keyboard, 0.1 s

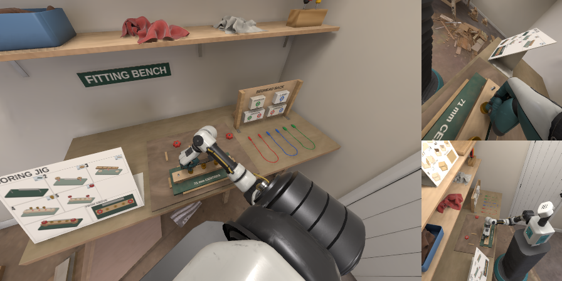R -108 618 388, -1 100 1, -93 -1 -36, 0, tips 21 44 81, 18 42 122, 6 43 74, -10 40 66, -22 39 60. Base. Head -42 46. Camera 699, 0 72 69, 100 0 0

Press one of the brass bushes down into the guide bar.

> f3 index 0 1 0
